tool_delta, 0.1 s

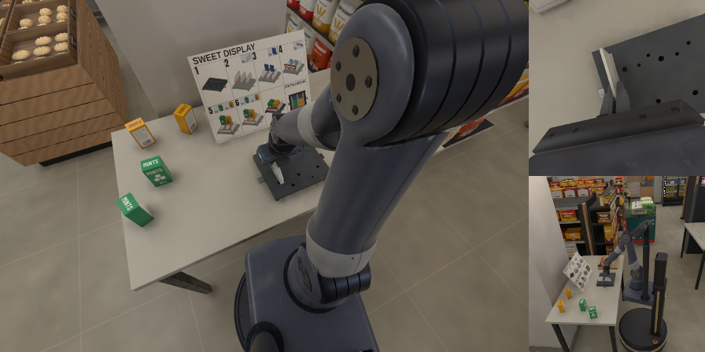R 26 581 413, -13 95 28, 91 0 42, 3. Base. Head -9 58. Camera 1505, 0 85 52, 100 0 0

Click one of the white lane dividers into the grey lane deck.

R499500503500500500497 B500500500 E499500
